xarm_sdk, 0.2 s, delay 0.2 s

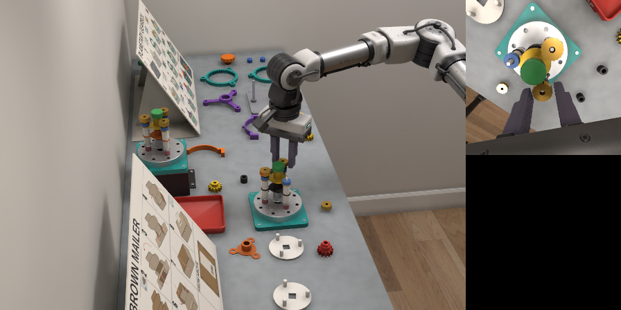R 656 -258 925, 0 0 -100, 81 -59 0, 29. Base. Camera 900 930 1740, -9 -83 -55, -99 12 -3
arm.set_servo_cartesian([655.8, -257.6, 925.2, 179.9, -0.1, 54.0])
arm.set_gripper_position(227)
base.move(0.0, 0.0, 0.0)

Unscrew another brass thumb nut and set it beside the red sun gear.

arm.set_servo_cartesian([654.1, -255.6, 925.4, 180.0, -0.2, 11.5])
arm.set_gripper_position(111)
